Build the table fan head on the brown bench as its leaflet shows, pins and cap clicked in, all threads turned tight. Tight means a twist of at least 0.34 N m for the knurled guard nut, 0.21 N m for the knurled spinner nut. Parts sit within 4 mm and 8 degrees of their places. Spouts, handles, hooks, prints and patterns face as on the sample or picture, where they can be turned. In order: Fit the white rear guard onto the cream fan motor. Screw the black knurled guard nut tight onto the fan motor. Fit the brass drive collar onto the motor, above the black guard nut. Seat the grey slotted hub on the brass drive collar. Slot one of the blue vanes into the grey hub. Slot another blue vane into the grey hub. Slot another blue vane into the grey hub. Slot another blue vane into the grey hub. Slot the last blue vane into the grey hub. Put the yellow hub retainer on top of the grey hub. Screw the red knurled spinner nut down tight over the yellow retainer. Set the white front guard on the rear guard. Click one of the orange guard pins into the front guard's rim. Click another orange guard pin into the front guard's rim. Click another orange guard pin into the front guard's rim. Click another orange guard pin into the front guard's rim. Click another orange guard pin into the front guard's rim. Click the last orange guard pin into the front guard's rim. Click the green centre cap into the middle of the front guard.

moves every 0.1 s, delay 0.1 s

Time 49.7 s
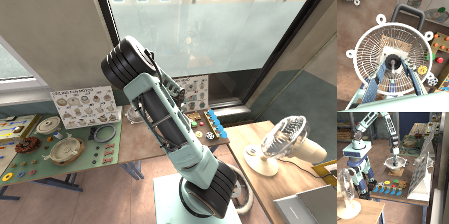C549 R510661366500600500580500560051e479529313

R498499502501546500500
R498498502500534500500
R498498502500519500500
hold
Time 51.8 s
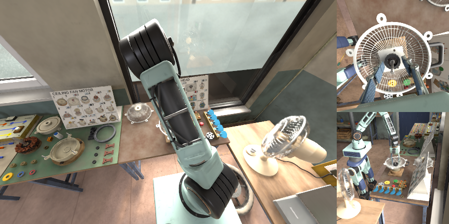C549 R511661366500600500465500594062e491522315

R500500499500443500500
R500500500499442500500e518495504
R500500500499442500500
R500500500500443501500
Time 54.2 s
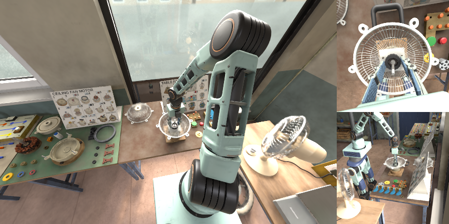C549 R510661366500600500594500535053e539520324

hold
R500500500500503500490
R500500500500514500500
R500501500500527500500
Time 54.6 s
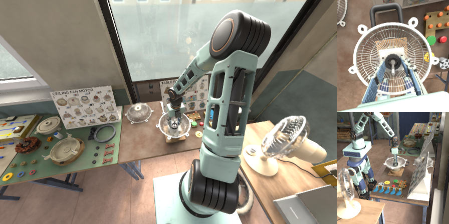C549 R510661366500600500595500531052e539520324

R500501500500542500500
R500501500500552500500
R500501500500557500500
R500501500501557500500
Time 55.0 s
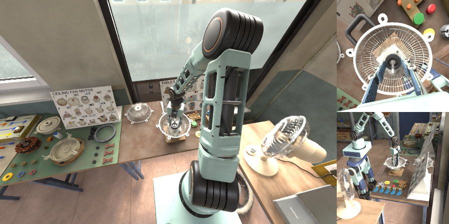C549 R510661366500600500593500464052e534519323

R500500500501557499500
R499500500500557499500
R499500500500558500500
R499500500501558499500
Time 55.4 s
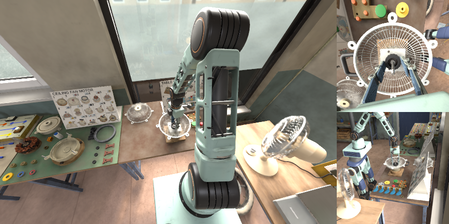C549 R511661366500600500533500406052e526517322

R499500501500558499500
R499500501500557500500e478500496
R499500501501558500500
R499500501501558499500
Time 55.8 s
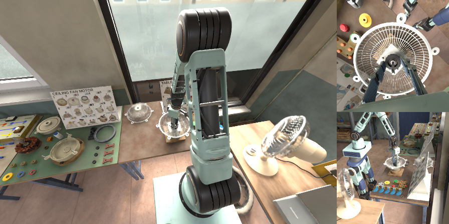C549 R511661366500600500448499414052e517517320

R499500501500558499500
R499500502501558499500
R500500502501557499500
R500500502501558499500
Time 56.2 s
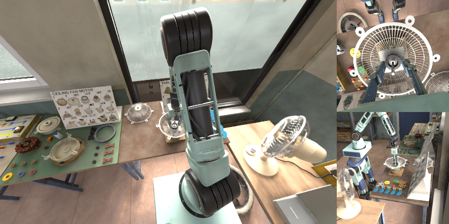C549 R510661366499600499401499486052e508518319

R500500502501557499500
R500499502501557499500
R500499502500558499500
R500499502500558499500e473509495
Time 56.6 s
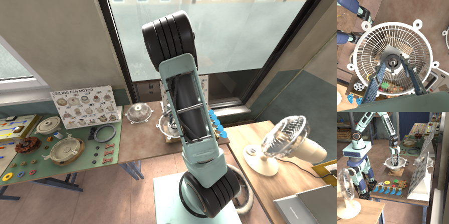C549 R510661366499600500425499567052e500519317

R500499502500558498500
R501499502500558499500
R501499502500558499500
R501499502500558499500
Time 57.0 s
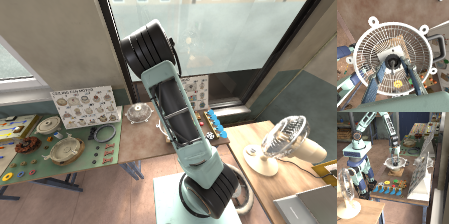C549 R511661366499600500504500600052e490523315

R501499501500558499500
R501499501499558500500
R501499501500557500500e476516496
R500499501500556500500
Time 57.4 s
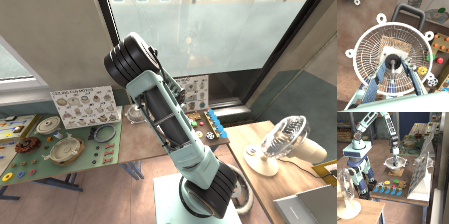C549 R511662366500600500580500560052e481528314

R500498501500546500500
R500498501500534500500
R500498501500519500500
hold
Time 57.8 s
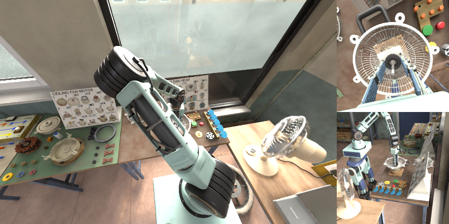C549 R511662366500600500600500503052e473534312

R500498501500501500500
hold
hold
R500498501500499500510
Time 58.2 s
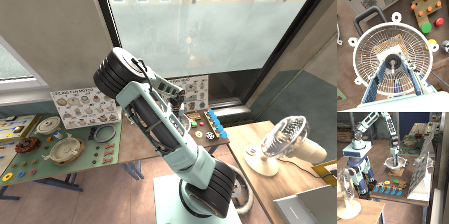C549 R511662366500600500600500500052e472534312

hold
R500498500
hold
R500501499500498500500
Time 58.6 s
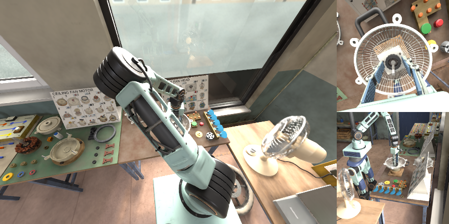C549 R511661366500600500600500500062e473534312

R500501499500487500500
R500500499499473500500
R501499500499458500500
R500500500500447500500e517487503
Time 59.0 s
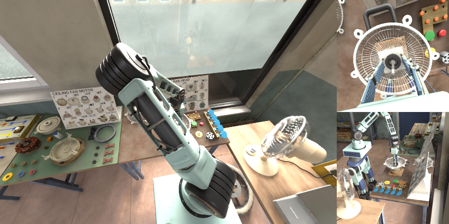C549 R511661366500600500596500528062e475532312

R500500500500442500500
R500500499500442500500
R500500500500442500500
R501500500499443500500
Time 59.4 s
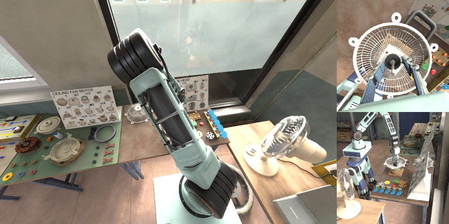C549 R511661366500600500540500592062e483526314

R500500500499443500500
R500500500500443500500
R500500500500442500500e519492503
R500500500499442500500
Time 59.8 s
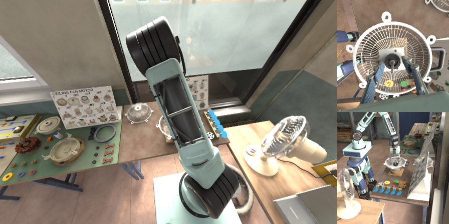C549 R511661366500600500455500590062e493522316

R500500500499443500500
R500500500500443501500
R500500500500442501500
R500500500500442500500
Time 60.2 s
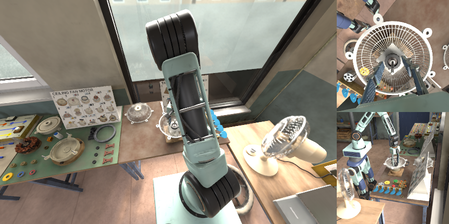C549 R510661366500600500403500524062e502519318

R500500500499442500500
R500500500499442500500
R500500500500443500500
R500500500500443500500
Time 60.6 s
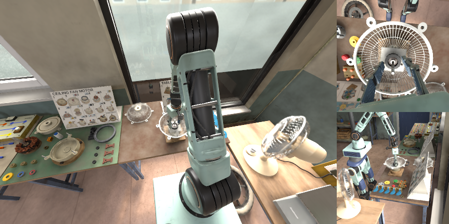C549 R510661366500600500420500440062e511517319

R500500500500442500500e517499503
R500500500499443501500
R500500499499443500500
R501500500500442500500
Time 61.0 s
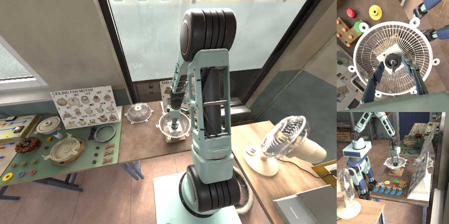C549 R510661366500600500496500400062e519517321

R500501500500443501500
R500501500499443501500
R500500500500443500500e516502503
R500500500500444500500
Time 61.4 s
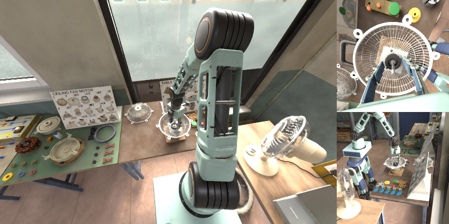C549 R510661366500600500575500433062e528518323

R500500500500443500500
R500500500500444501500
R500500500499454501500
R500500500499466500484
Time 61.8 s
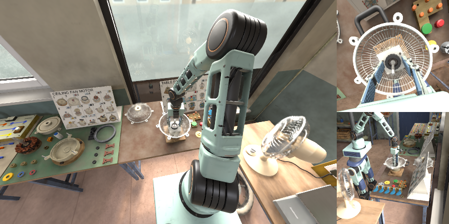C549 R510661366500600500599500511062e536519324

R500500500500481500500
hold
hold
hold
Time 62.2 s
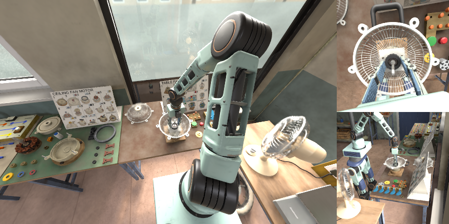C549 R510661366500600500594500535052e540520325

hold
R500500500500502500491
R500501500500513500500
R500501500500526500500
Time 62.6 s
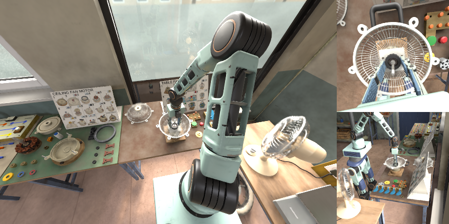C549 R510661366500600500595500531051e540520325

R500501500500540500500
R500501500500550500500
R500501500500555499500
R500501500500555499500
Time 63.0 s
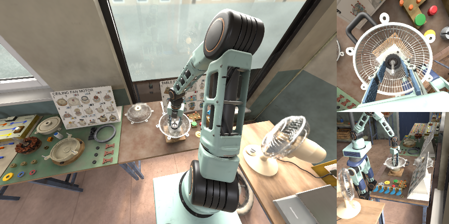C549 R510661366500600500595500468051e535519324

R500501500500555499500
R500501500500554499500
R499501500500555499500
R499501500500555499500
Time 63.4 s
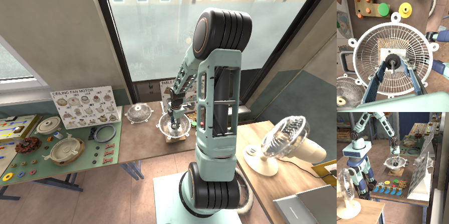C549 R511661366499600500540500408051e527518323

R499501500500556499500
R499501501500555499500
R499501501500554499500
R499501501500554500500e478502496
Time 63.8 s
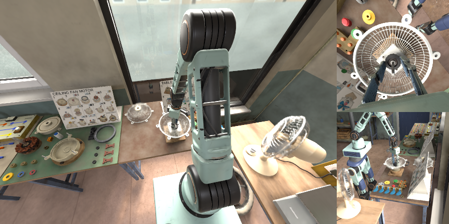C549 R511662366500600500459500409051e519517321

R499501501500555500500
R499501501500555500500
R500500501500555499500
R500500502500556499500
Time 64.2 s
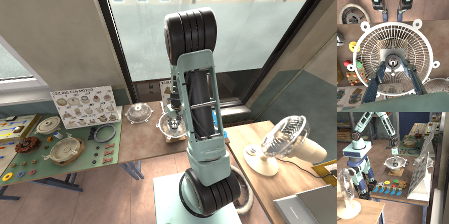C549 R510661366500600500405500469051e510518319

R500500502501556499500
R500500502501555499500
R500500502501555499500
R500500502501555499500
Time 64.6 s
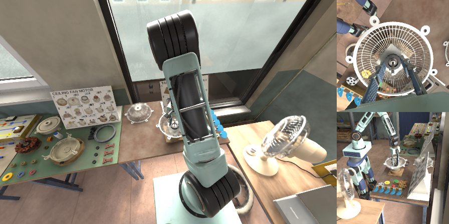C549 R510662366499600499414500551051e502519318

R500500502501554499500
R501500502500553499500
R501500501500544499500e478508496
R501500501500533499500
